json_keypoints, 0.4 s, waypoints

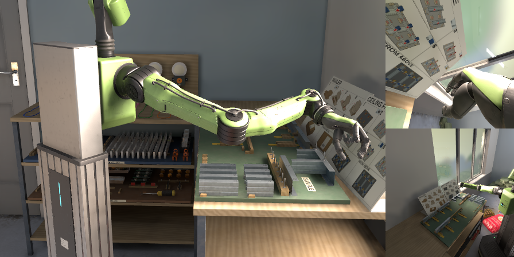R 339 -778 157, -50 -42 -76, 29 -90 32, 33, tips 15 23 124, 24 71 125, 6 71 125, -10 40 66. Base. Camera -858 -1213 579, 72 64 -28, 66 -75 0
{"arm": {"points": [398.6, -727.0, 247.6, 331.4, -754.0, 148.4, 346.6, -801.6, 165.0], "thumb": [14.6, 23.3, 124.1], "index": [24.1, 70.6, 125.3], "middle": [5.9, 71.1, 125.0], "ring": [-9.8, 40.0, 65.7]}, "base": [0.0, 0.0, 0.000]}

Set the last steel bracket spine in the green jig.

{"arm": {"points": [400.8, -725.3, 247.6, 333.6, -752.4, 148.4, 348.7, -799.7, 164.9], "thumb": [14.5, 22.8, 124.3], "index": [24.2, 70.7, 125.3], "middle": [5.5, 70.4, 125.0], "ring": [-9.8, 39.9, 65.8]}, "base": [0.0, 0.0, -0.070]}
